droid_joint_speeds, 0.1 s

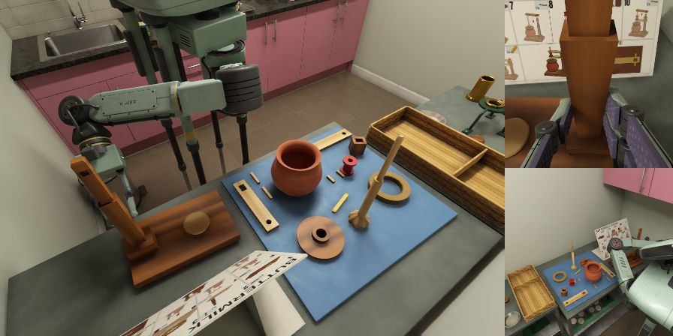R joints 25 113 90 111 117 109 -114, 479 -504 157, 79 -21 -58, -26 -97 0, 31. Torso joints 618. Base. Camera 910 -485 622, -52 44 -73, 67 74 -4

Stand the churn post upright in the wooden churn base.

[0.02, -0.05, 0.07, 0.02, 0.05, -0.02, -0.06, 0.99, 0.000, 0.000, 0.000, 0.00]
